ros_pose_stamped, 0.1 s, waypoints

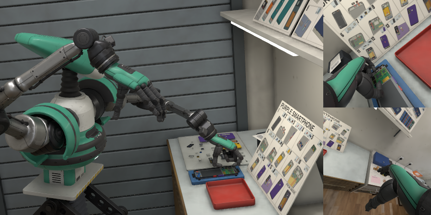R 415 -413 1301, 0 0 -100, 100 0 0, 96, tips 15 -12 123, 21 106 124, 4 106 125, -13 107 122, -28 104 102. L 522 256 880, 0 -7 -100, -98 -20 1, 23, tips 16 -20 107, 16 -73 108, 6 -43 74, -10 -40 66, -21 -39 59. Base. Camera 797 -1554 1650, -26 93 -27, 96 25 -9
right_pose: {position: {x: 0.4148, y: -0.4129, z: 1.3007}, orientation: {x: -0.707, y: -0.707, z: 0.001, w: 0.001}}
right_gripper: {position: 0.0960}
right_thumb: {thumb_x: 0.0149, thumb_y: -0.0120, thumb_z: 0.1231}
right_index: {index_x: 0.0211, index_y: 0.1056, index_z: 0.1242}
right_middle: {middle_x: 0.0039, middle_y: 0.1063, middle_z: 0.1253}
right_ring: {ring_x: -0.0125, ring_y: 0.1067, ring_z: 0.1216}
right_little: {little_x: -0.0281, little_y: 0.1044, little_z: 0.1022}
left_pose: {position: {x: 0.5216, y: 0.2562, z: 0.8799}, orientation: {x: 0.775, y: -0.630, z: 0.025, w: 0.027}}
left_gripper: {position: 0.0228}
left_thumb: {thumb_x: 0.0164, thumb_y: -0.0204, thumb_z: 0.1072}
left_index: {index_x: 0.0164, index_y: -0.0730, index_z: 0.1082}
left_middle: {middle_x: 0.0065, middle_y: -0.0434, middle_z: 0.0740}
left_ring: {ring_x: -0.0101, ring_y: -0.0402, ring_z: 0.0658}
left_little: {little_x: -0.0210, little_y: -0.0394, little_z: 0.0594}
base: {forward: 0.0000, left: 0.0000, turn_left: 0.000}

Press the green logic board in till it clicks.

right_pose: {position: {x: 0.4137, y: -0.4128, z: 1.3008}, orientation: {x: -0.707, y: -0.707, z: 0.000, w: 0.000}}
left_pose: {position: {x: 0.5216, y: 0.2563, z: 0.8817}, orientation: {x: 0.742, y: -0.670, z: 0.023, w: 0.022}}
left_gripper: {position: 0.0143}
left_thumb: {thumb_x: 0.0169, thumb_y: -0.0270, thumb_z: 0.1068}
left_index: {index_x: 0.0167, index_y: -0.0675, index_z: 0.1079}
left_middle: {middle_x: 0.0065, middle_y: -0.0436, middle_z: 0.0732}
left_little: {little_x: -0.0207, little_y: -0.0395, little_z: 0.0596}
